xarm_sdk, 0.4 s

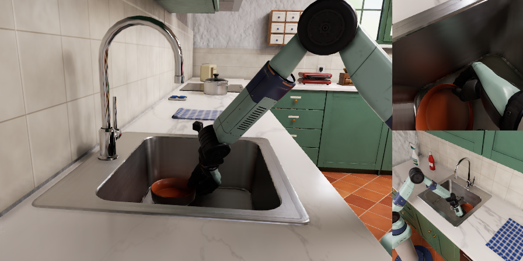R 564 -326 776, 64 -21 -74, -63 -70 -34, 1, tips 15 38 124, 20 53 126, 4 56 125, -13 48 121, -28 51 110. Camera 483 562 1187, 8 -96 -25, -100 -9 2
arm.set_servo_cartesian([564.0, -326.2, 775.9, -155.1, -35.1, -57.0])
arm.set_gripper_position(13)
arm.move_thumb(14.8, 37.9, 124.0)
arm.move_index(19.6, 53.0, 125.6)
arm.move_middle(3.5, 55.6, 125.1)
arm.move_ring(-12.6, 48.0, 121.1)
arm.move_little(-28.0, 50.6, 109.6)

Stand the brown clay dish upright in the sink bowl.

arm.set_servo_cartesian([564.4, -326.0, 774.8, -154.9, -35.1, -57.1])
arm.set_gripper_position(275)
arm.move_thumb(15.1, 22.8, 124.0)
arm.move_index(20.5, 69.6, 124.9)
arm.move_middle(3.6, 69.9, 124.7)
arm.move_ring(-12.5, 69.1, 121.9)
arm.move_little(-27.9, 71.4, 109.5)
